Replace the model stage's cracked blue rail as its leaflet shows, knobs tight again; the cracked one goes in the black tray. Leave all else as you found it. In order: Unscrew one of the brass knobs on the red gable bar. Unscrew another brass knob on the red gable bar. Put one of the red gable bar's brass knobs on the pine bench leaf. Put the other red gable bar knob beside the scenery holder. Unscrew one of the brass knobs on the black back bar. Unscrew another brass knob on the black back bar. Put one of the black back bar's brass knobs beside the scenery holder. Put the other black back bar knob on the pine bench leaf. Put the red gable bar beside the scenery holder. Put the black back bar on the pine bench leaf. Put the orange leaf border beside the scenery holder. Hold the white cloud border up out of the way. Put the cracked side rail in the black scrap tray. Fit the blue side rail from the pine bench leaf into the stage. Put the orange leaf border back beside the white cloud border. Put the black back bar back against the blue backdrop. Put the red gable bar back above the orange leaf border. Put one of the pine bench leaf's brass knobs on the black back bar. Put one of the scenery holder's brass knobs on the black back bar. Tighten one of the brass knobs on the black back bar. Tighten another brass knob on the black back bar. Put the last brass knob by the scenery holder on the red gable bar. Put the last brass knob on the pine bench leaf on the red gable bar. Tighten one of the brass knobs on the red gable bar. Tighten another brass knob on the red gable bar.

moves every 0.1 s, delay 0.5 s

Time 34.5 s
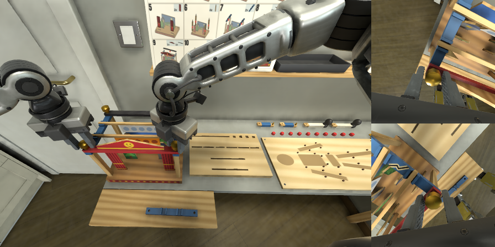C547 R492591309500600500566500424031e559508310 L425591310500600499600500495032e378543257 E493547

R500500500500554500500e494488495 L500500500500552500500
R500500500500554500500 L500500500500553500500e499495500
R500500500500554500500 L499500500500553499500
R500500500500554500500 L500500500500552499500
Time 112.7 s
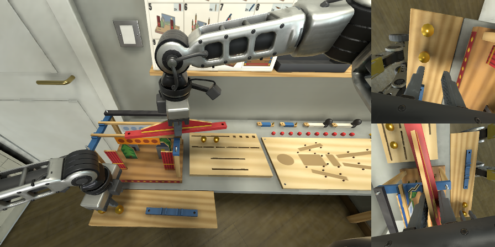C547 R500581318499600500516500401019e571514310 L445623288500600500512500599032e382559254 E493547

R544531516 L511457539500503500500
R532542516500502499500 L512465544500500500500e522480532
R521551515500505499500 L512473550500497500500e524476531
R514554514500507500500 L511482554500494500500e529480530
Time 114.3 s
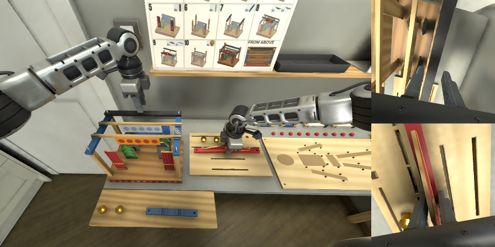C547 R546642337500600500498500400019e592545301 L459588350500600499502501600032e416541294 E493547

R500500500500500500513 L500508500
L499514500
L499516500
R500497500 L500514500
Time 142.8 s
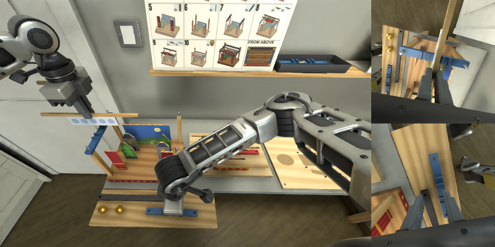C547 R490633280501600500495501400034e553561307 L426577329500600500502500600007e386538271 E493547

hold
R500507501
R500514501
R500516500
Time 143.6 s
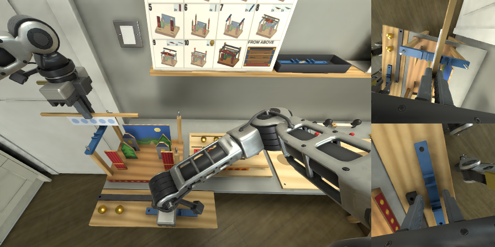C547 R487644278500600500496500400034e551565304 L426577329500600500502500600007e386538271 E493547

hold
R500500500500500500477
hold
hold
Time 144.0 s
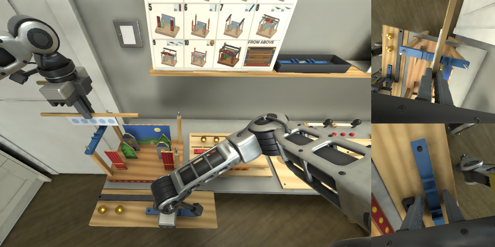C547 R487648278500600500496500400034e550567303 L426577329500600500502500600007e386538271 E493547

hold
R500499500
R500490500
R500483500
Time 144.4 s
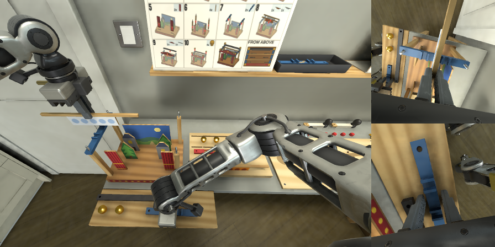C547 R487648278500600500496500400019e550568303 L426577329500600500502500600007e386538271 E493547

R500487500
hold
hold
hold
R501487502500495500500
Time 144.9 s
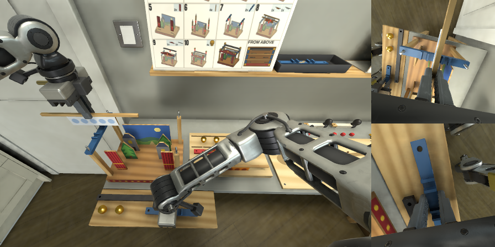C547 R487644278499600500496500400019e551566304 L426577329500600500502500600007e386538271 E493547

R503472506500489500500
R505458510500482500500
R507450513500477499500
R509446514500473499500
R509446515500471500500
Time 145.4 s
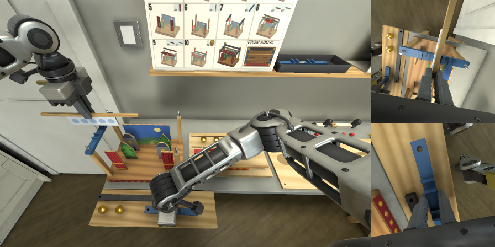C547 R487642278500600500497500400019e551564305 L426577329500600500502500600007e386538271 E493547

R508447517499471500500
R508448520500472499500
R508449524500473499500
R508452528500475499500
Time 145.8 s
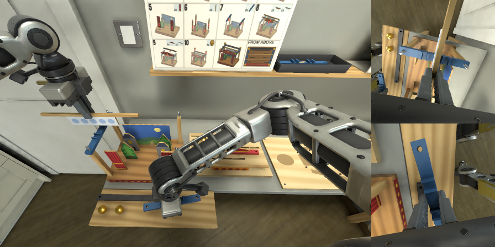C547 R490623283500600500527500404020e555548311 L426577329501600500502500600007e386538271 E493547

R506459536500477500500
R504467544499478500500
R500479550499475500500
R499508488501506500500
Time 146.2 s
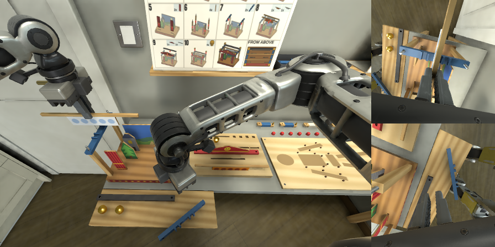C547 R494599291500600500565500424011e563532313 L426578329501600500502500600007e386538271 E493547

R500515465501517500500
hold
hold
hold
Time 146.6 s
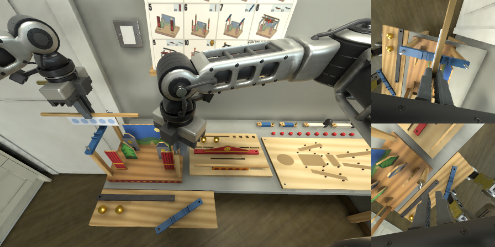C547 R496582308500600499587500451011e568525312 L426577329500600500502500600007e386538271 E493547

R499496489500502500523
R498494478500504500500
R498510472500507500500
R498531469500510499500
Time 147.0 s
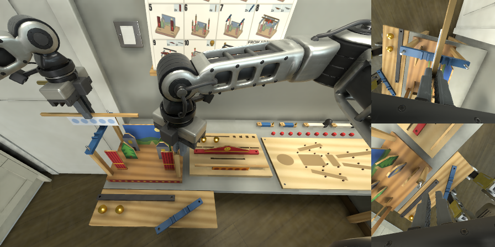C547 R496585303499600500582501443011e567526312 L426577329500600500502500600007e386538271 E493547

R499544471500511499500
R500549476500511500500
R500551480500512501500
R500551483500511500500
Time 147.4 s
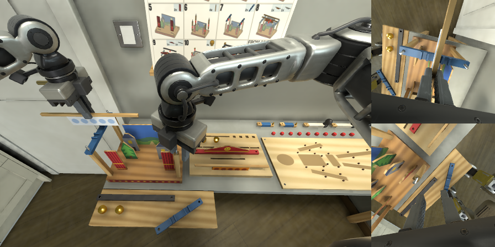C547 R495584297499600500580501440034e565526313 L426577329500600500502500600007e386538271 E493547

R500551485500510500500
R500551487500510500500
R500548490500509500500
R500543492500507501500
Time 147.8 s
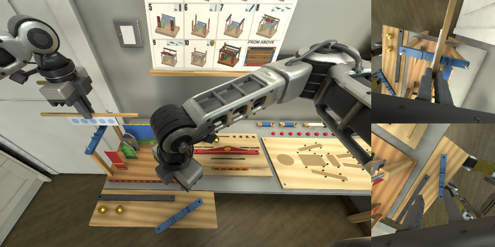C547 R495604285500600500568500427034e559539313 L426577329500600500502500600007e386538271 E493547

R500535495500504501500e497519493
R500525498500502500500
R500512499
hold
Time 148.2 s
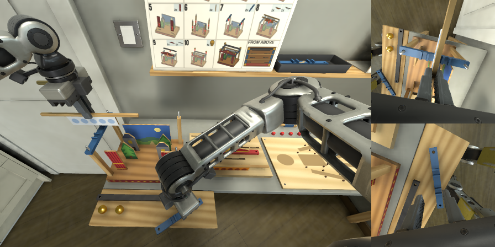C547 R495627278501600500556499417034e556554310 L426577329500600500502500600007e386538271 E493547

R500500500
R500500501
R500501501
R500507501
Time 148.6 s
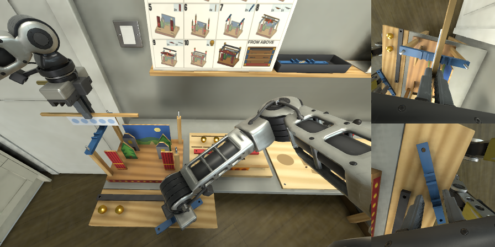C547 R495641276501600500551500414034e555560307 L426577329500600500502500600007e386538271 E493547

R500514500
R500516499
R500514500
R500508500
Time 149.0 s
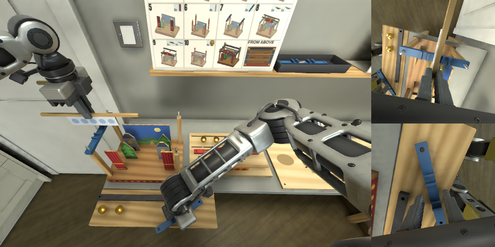C547 R495641276500600500551500414034e555560307 L426577329500600500502500600007e386538271 E493547

R500503500
R500501500
hold
R500500500500500501477
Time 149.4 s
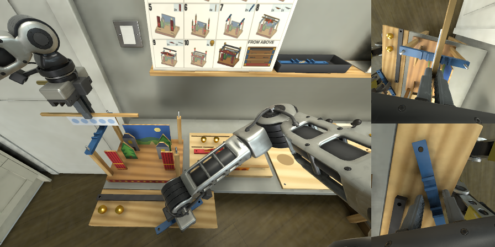C547 R495647277501600500551500414034e554564306 L426577329500600500502500600007e386538271 E493547

hold
R500500500500500500500
hold
R500498500
R500490500
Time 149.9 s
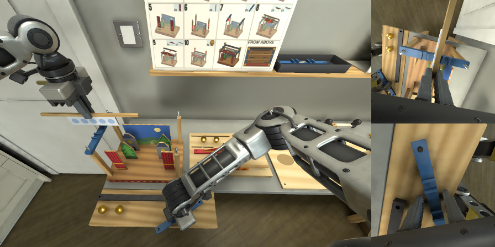C547 R495648277500600500551500414034e554564305 L426577329500600500502500600007e386538271 E493547

R500483500
R500488500
R500496500
hold
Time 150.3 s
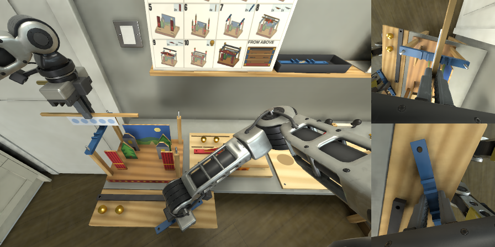C547 R495648276500600500551500414019e555564305 L426577329500600500502500600007e386538271 E493547

R500500500
R500498500
R501487503500498500500
R502473506500495500500
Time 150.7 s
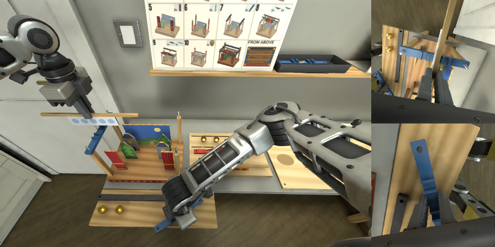C547 R495643276500600500551500414019e555562307 L426577329500600500502500600007e386538271 E493547

R503460511500492500500
R504452516500489499500
R505448520500486499500
R506448521500485500500
R506449522500484500500
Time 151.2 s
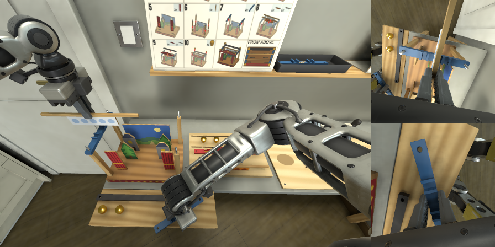C547 R495639277500600500553500415019e556558308 L426577329500600500502500600007e386538271 E493547

R505450524500483499500
R504451527499483499500
R503453530499482500500
R501458535500479500500e510472496
